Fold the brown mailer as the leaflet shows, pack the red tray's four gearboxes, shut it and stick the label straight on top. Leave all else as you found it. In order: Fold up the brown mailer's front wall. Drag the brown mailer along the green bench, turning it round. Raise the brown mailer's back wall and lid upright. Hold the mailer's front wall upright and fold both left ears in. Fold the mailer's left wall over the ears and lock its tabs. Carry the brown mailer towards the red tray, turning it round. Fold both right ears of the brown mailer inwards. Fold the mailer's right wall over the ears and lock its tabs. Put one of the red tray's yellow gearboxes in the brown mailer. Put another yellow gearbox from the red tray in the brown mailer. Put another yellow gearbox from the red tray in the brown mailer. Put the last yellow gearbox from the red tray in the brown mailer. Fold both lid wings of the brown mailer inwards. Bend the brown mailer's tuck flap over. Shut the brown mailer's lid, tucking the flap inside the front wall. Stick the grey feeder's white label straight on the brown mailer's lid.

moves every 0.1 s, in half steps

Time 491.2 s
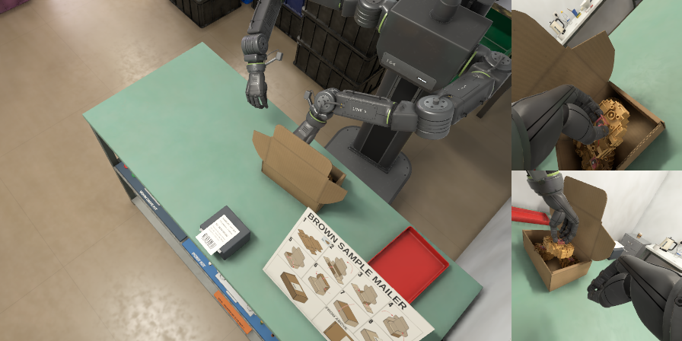C562 R516786467530593480475487404000t513535604i518542605m503541604r489542602l477544592e535733566 L543790429508599507575490565017t513475604i517445606m503446605r490452602l477450592e625722411

hold
L504522507e499530498
L507544512e496552498
Re499502498 L509562515e497568499
L510566513t500486496i500510497e500572500
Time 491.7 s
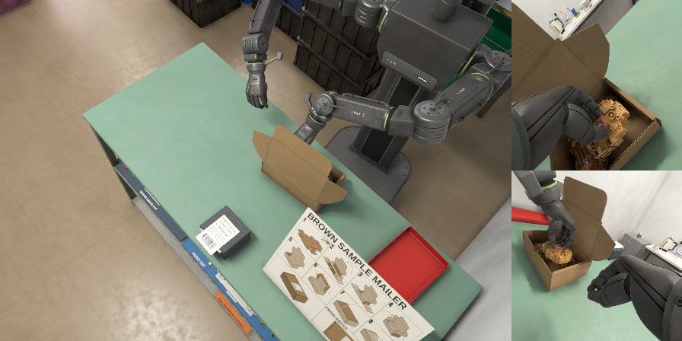C562 R516786467530593480475487404000t513535604i518542605m503541604r489542602l477544592e535732566 L544796431508599507575490565017t513475604i517445606m503446605r490452602l477450592e625728410

L508570509e500576504
L506564506e501574506
L503552501e502560508
L501536497e501544506
L498524497e501534506
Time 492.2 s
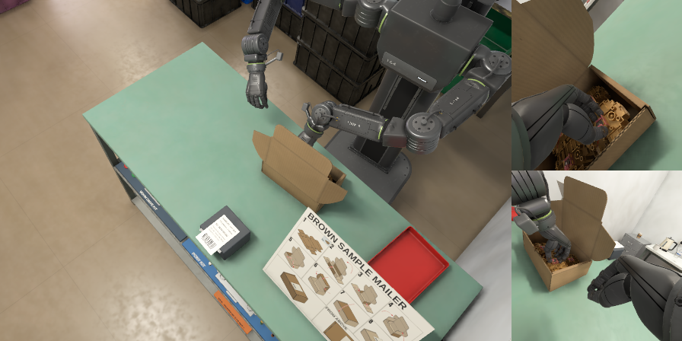C562 R516786467530593480475487404000t513535604i518542605m503541604r489542602l477544592e535733566 L544809432508599507575490565017t512475604i518446606m503446605r490452602l477450592e625742411

L500520496t502489498i499507498m500504499e501530506
L501512497t501496499i500502499m500501499
Lt500501500i500499500m500499500r500499500l500499500
Li500499500m500498500r500498500l500498500
Lt500501500i500498500m500498500r500497500l500497500
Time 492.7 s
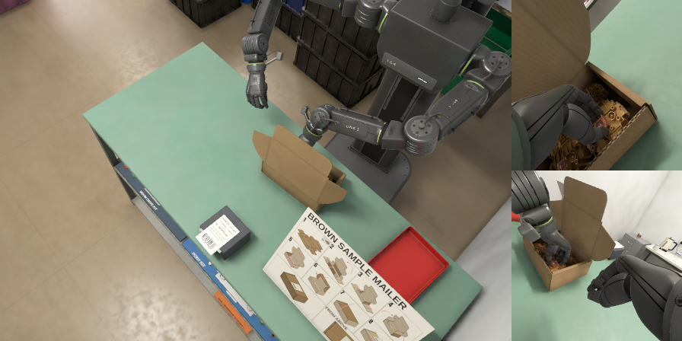C562 R516786467530593480475487404000t513535604i518542605m503541604r489542602l477544592e535733566 L544811431508599507575490565019t512477605i518445606m503445605r490452602l477449592e626746411

Lt500502500i500497500m500497500r500497500l500497500
Lt500503500i500497500r500497500l500497500
hold
hold
Lr500494500l500495500
